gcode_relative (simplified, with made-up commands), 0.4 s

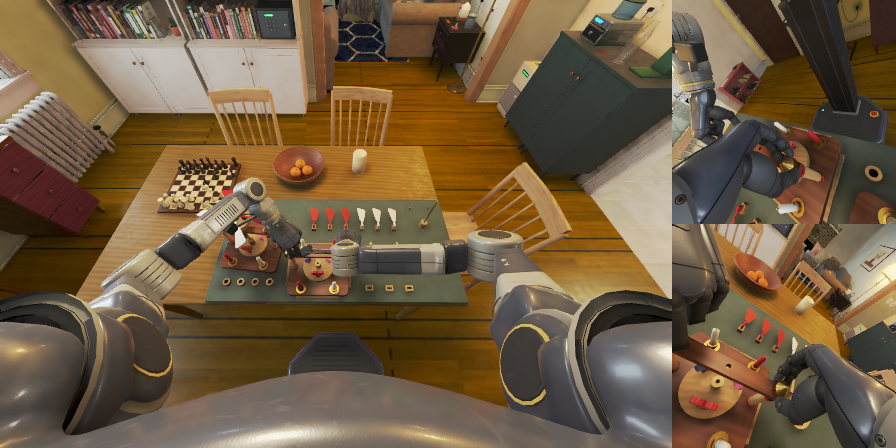R 419 -19 188, 0 1 -100, 99 -12 0, 17, tips 9 30 123, 25 59 125, 6 64 126, -9 41 57, -21 41 52. L 421 158 187, 0 -1 -100, 63 77 -1, 16, tips 22 -30 124, 25 -62 126, 5 -62 125, -9 -41 57, -21 -41 52. Base. Head 0 58. Camera 104 2 872, 53 0 -85, 0 -100 0

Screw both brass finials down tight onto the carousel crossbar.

T1 G91 G1 X-0.8 Y-0.4 Z-0.3 A0.0 B-0.1 C-7.2 S2.1
T1 M100 (thumb) 3.2 1.5 -1.3
T1 M100 (ring) -0.6 2.4 -1.2
T1 M100 (little) -0.1 0.8 -1.0
T2 G91 G1 X0.0 Y0.0 Z0.0 A0.3 B0.1 C-9.1 S1.5
T2 M100 (thumb) -1.9 0.2 0.8
T2 M100 (ring) -0.9 -0.8 -0.7
